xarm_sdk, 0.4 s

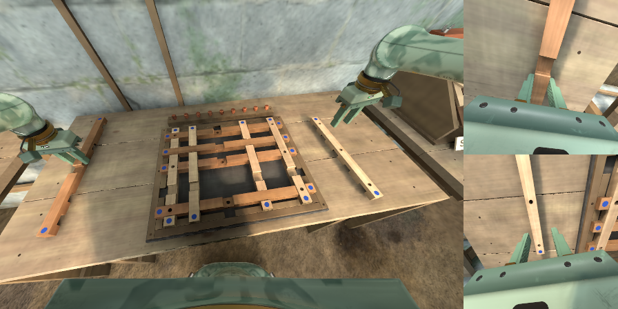R 572 -365 103, 0 0 -100, -31 95 0, 43. L 475 524 11, 0 0 -100, -16 99 0, 28. Base. Head 0 54. Camera 181 0 454, 59 0 -81, 0 -100 0
right.set_servo_cartesian([572.2, -364.6, 102.8, -179.8, 0.2, -161.7])
right.set_gripper_position(329)
left.set_servo_cartesian([475.4, 523.8, 10.8, 180.0, -0.2, -171.0])
left.set_gripper_position(213)
base.move(0.0, 0.0, 0.0)
head.move(0.0, 54.0)

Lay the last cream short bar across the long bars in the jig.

right.set_servo_cartesian([567.9, -369.5, 87.7, -179.8, 0.1, -162.7])
left.set_servo_cartesian([474.7, 522.5, 33.0, 180.0, -0.1, -171.0])
left.set_gripper_position(2)
base.move(-0.1, -0.1, 0.0)
head.move(-0.2, 54.2)
